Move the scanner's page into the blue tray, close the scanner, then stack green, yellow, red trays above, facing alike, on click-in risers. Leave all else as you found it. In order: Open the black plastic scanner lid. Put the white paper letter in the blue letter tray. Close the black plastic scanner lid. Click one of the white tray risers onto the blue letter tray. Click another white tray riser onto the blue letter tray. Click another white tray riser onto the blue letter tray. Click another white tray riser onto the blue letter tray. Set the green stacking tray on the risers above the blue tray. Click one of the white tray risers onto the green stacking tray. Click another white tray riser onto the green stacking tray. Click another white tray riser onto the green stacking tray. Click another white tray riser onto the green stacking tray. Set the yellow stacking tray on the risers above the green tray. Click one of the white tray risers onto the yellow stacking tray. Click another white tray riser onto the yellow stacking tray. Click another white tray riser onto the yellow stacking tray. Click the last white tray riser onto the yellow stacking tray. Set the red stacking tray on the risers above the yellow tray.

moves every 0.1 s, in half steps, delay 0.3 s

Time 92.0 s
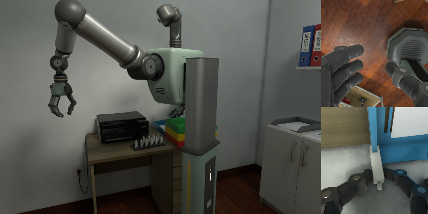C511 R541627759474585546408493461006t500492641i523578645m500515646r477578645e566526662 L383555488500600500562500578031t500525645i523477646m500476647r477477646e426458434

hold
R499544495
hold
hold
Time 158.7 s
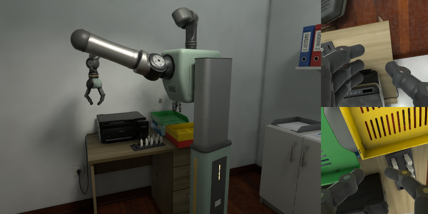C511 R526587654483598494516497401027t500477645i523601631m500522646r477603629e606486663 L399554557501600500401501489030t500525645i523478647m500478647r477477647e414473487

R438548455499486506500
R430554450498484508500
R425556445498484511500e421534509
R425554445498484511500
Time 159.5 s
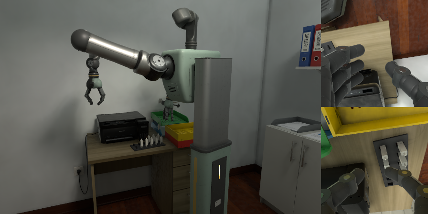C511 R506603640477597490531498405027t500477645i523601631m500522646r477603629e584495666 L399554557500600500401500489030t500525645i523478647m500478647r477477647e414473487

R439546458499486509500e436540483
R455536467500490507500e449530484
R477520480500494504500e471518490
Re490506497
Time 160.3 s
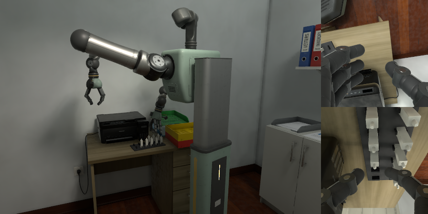C511 R483621625470594484547500412027t500477645i523601631m500522646r477603629e561510662 L399554557501600500401501489030t500525645i523478647m500478647r477477647e414473486

R510516503500502500500
R519534507500504500500
R518542506
R508540502
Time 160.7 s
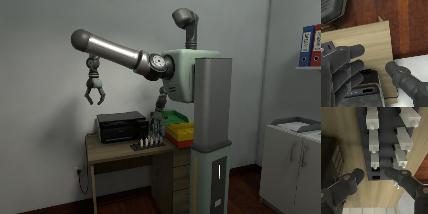C511 R483621625470594484547500412027t500477645i523601631m500522646r477603629e561510662 L399554557500600500401500489030t500525645i523478647m500478647r477477647e414473486

R503536499
R501530498
R501518498
hold
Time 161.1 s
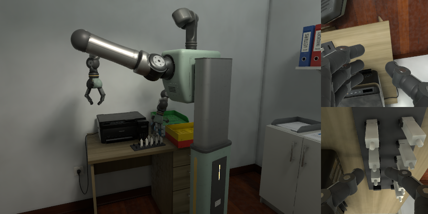C511 R486629626470594485545500411027t500477645i523601631m500522646r477603629e562515662 L399554557500600500401500489030t500525645i523478647m500478647r477477647e414473486

hold
hold
hold
R502498501
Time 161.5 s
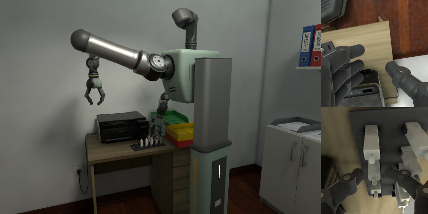C511 R485633626470594485545500411027t500477645i523601631m500522646r477603629e561518661 L399554557501600500401500489030t500525645i523478647m500478647r477477647e414473486

hold
R502498501
R502498501
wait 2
Rt500502500i500502498m500499500
Rt500505500m500496500
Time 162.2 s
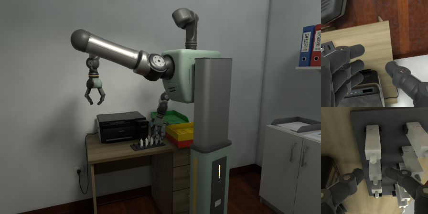C511 R485633626470594485545500411027t500477645i523601631m500522646r477603629e561518661 L399554557500600500401500489030t500525645i523478647m500478647r477477647e414473486

hold
Rt500505500m500496500
Rt500505500m500496500
Rt500505500m500496500
Rt500505500m500496500
Rt500502500m500501500
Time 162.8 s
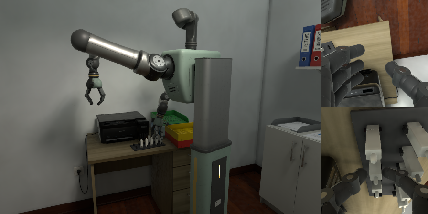C511 R485633626470594485545500411018t500482645i523600631m500518646r477603629e561518661 L399554557500600500401500489030t500525645i523478647m500478647r477477647e414473486

Rt500512495i500501499m500481492r500498501
Rt500524487i500498502m500463478r500496504
R503494499t500532479i500495504m500453465r500494505
R503472499t500531480i500493505m500455466r500494505
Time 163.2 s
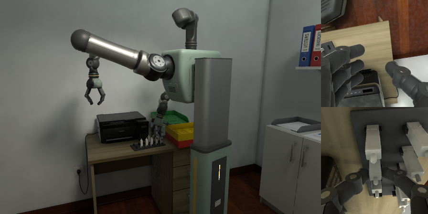C511 R485633626470594485545500411014t500485645i523600631m500516647r477603629e561518661 L399554557500600500401500489030t500525645i523478647m500478647r477477647e414473486

R503448502t500531480i500493505m500454465r500494505
R513424510500502500500t500530481i500493505r500494505
R523412520i500493504r500493505e533436515
R538416538500502500500i500493504
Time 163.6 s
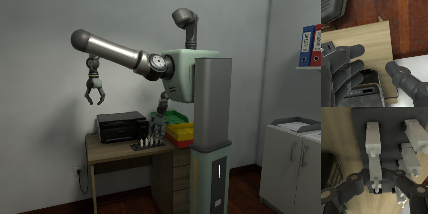C511 R485629626469594485545500411009t500488643i523594636m500514646r477596635e562517662 L399554557501600500401500489030t500525645i523478647m500478647r477477647e414473486

R551428552500502500500
R562444564498502499500i500494503r500497502
R567456571500504500500
R569462572500504500500i500495503r500497502e581468501
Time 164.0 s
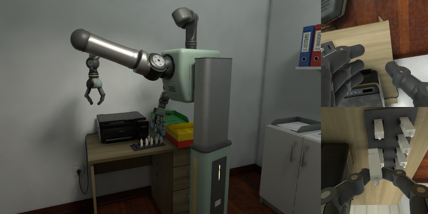C511 R491612632469594486544501410009t500488643i523586641m500514646r477589640e570505665 L399554557501600500401501489030t500525645i523478647m500478647r477477647e414472486

R572460574500504500500t500530482i500496502r500499501
R570460575500504500500
R569464572r500501499
R570462575501504498500
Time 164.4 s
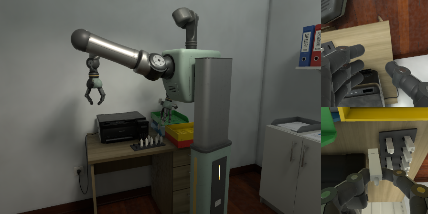C511 R505602648468594486541500409009t500488643i523581644m500514646r477587641e589497666 L399554557501600500401500489030t500525645i523478647m500478647r477477647e414473486

R568466574
R570478575500504500500e556506484
R572490579500504500500
R573496577500504500500
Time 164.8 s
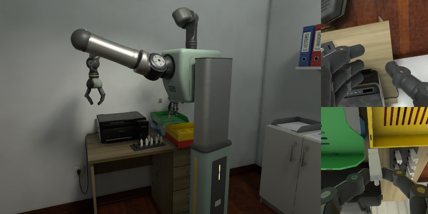C511 R518595662468594487539500408009t500488643i523578645m500514646r477585643e607492664 L399554557500600500401500489030t500525645i523478647m500478647r477477647e414473486

R571498576500504500500
R566500570501504498500e526514492
R561502566501504498500
R555502560
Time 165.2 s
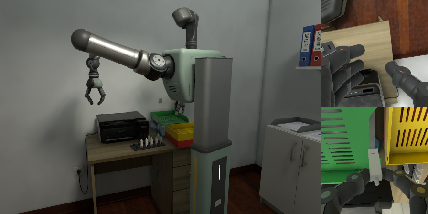C511 R535592681468594487536500407009t500488643i523578645m500514646r477583644e619494660 L399554557500600500401500489030t500525645i523478647m500478647r477477647e414473487

R551502555500504500500
R546502548
R541500540
R524500523
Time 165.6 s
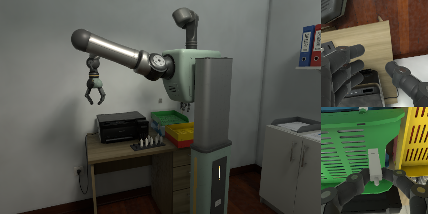C511 R548593695468594488534500406009t500488643i523578645m500514646r477583644e624496658 L399554557500600500401500489030t500525645i523478647m500478647r477477647e414473487

R508500507
R501498498503502499500
hold
hold
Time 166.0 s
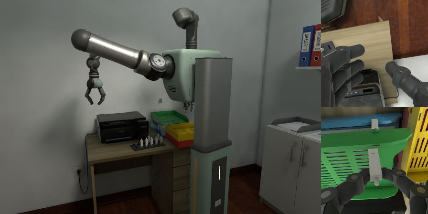C511 R555594702467594488533500406009t500488643i523578645m500514646r477583644e624496658 L400554557500600500401500489030t500525645i523478647m500478647r477477647e414473487

hold
hold
R499500497
hold
hold
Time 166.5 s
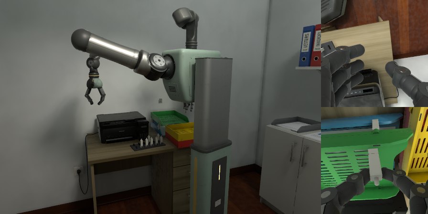C511 R555593702467594490532501405009t500488643i523578645m500514646r477583644e625496658 L399554557500600500401500489030t500525645i523478647m500478647r477477647e414473487

hold
R497510494494498499500
R496520491490498497500
R497524494492498498500
R498522496
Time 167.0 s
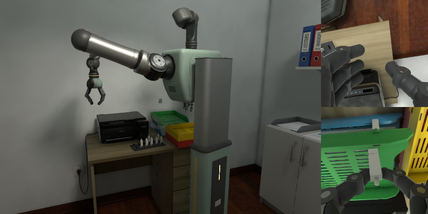C511 R554594702468594490532501405009t500488643i523578645m500514646r477583644e625497658 L399554557500600500401500489030t500525645i523478647m500478647r477477647e414473487

R499518497
R502516497500500500500m500453464r500506496
R504520498
R505528499
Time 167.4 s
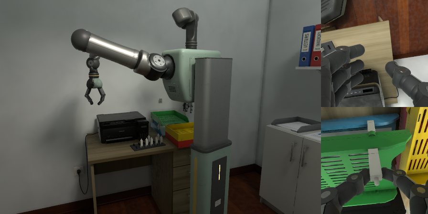C511 R554599701469594484533495406009t500488643i523578645m500514646r477583644e620498660 L399554557500600500401500489030t500525645i523478647m500478647r477477647e414473487

R508536498t500530481m500454466
R510542499
hold
R505522499
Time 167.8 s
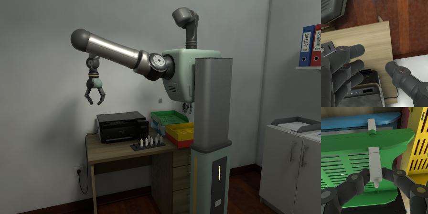C511 R552600701468594484534496406009t500488643i523578645m500514645r477584643e619499661 L399554556500600500401500489030t500525645i523478647m500478647r477477647e414473487

hold
hold
R505516499t500523488m500462478r500504498
R503510499t500508497m500485495r500501499
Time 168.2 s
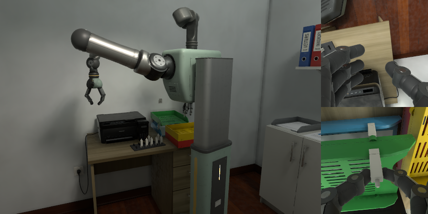C511 R553603701468593484534495406008t500489642i523578645m500515645r477584643e618500661 L400554557500600500401500489030t500525645i523478647m500478647r477477647e414473487

R503506499t500499500m500499500r500499500
R501502498m500499500r500499501
R501500498t500499500m500499500
R501494498t500499500m500499500
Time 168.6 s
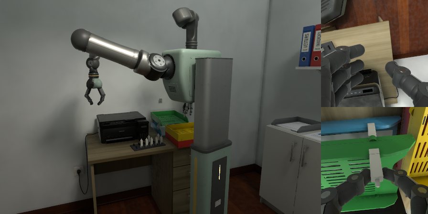C511 R553603701469594484534495406009t500489643i523578645m500515645r477585642e618500661 L399554557500600500401500489030t500525645i523478647m500478647r477477647e414473487

R502472497t500496501i500504498m500501500r500502499
R498452492500502500500t500492501i500511494m500504500r500508495e505476496
R479454472502514501500t500490502i500515491m500505500r500509494
R459470446502530504500t500493501i500515490m500504500r500512491
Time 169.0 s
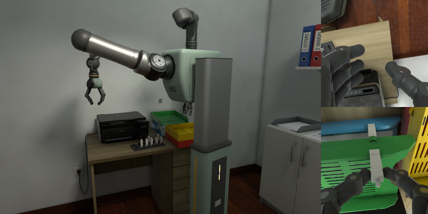C511 R553603701469594484533494406013t500487643i523578645m500518646r477585643e618500661 L399554557500600500401500489030t500525645i523478647m500478647r477477647e414473487

R446494425504540505500t500496501i500513491m500501500
R439512418503544506500r500504496
R434522415503548506500i500507495r500504497
R434524415503548506500r500507494e490514506 Le500500504
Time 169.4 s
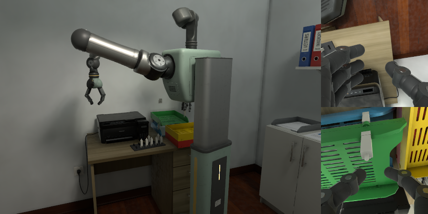C511 R549595696467594488523496403026t500478644i523592637m500522646r477593637e624497658 L399554557500600500401500489030t500525645i523478647m500478647r477477647e414472486

R434524415503548506500t500499500e471512513
R436524414503548506500r500504496e454514524
R436526414503548506500r500502498e432520530
R437528417503546506500e406524531
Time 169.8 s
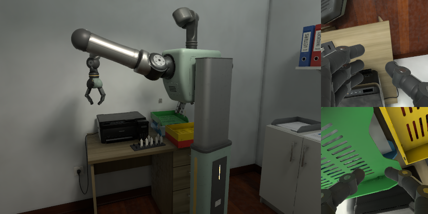C511 R535599678462593503489499401027t500477645i523602630m500522646r477598634e627501657 L400554557500600500401500489030t500525645i523478647m500478647r477477647e414473487

R437534417504544505500r500501499e382530536
R438538420504544505500e358538526
R438540420504546505500e335548513
R438542420503546506500e323552494
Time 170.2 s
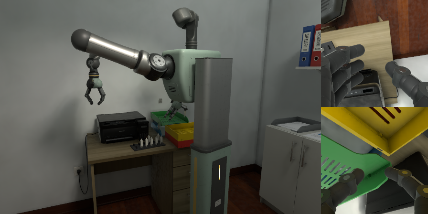C511 R520604661463591519455501411028t500476645i523602629m500522646r477602629e613505663 L399554557500600500401500489030t500525645i523478647m500478647r477477647e414473487

R437540422503546506500
R439538421504544505500
R446532429504538505500e336540435
R460524445502530504500e368506437
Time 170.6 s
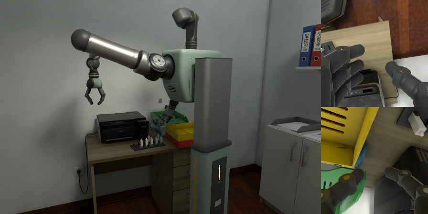C511 R507613644469589534429501430028t500476645i523602629m500522646r477602629e579515665 L399554557500600500401500489030t500525645i523478647m500478647r477477647e414473487

R480512470501520503500e424494460
R496504491
hold
hold
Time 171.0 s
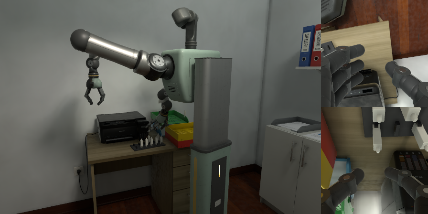C511 R496620631476587543413501450028t500476645i523602629m500522646r477603629e545523653 L399554557500600500401500489030t500525645i523478647m500478647r477477647e414473487

hold
hold
R503518502502498501500e497498498
R506536506e499506497
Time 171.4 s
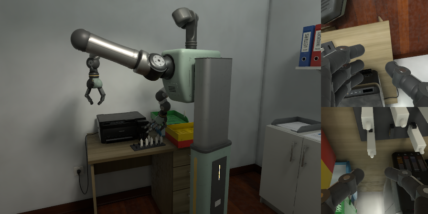C511 R495621629478587545410500455028t500476645i523602629m500522646r477603629e542523651 L400554557500600500401500489030t500525645i523478647m500478647r477477647e414472487

R504542505500498500500
R503540502
R503534502
R503526499
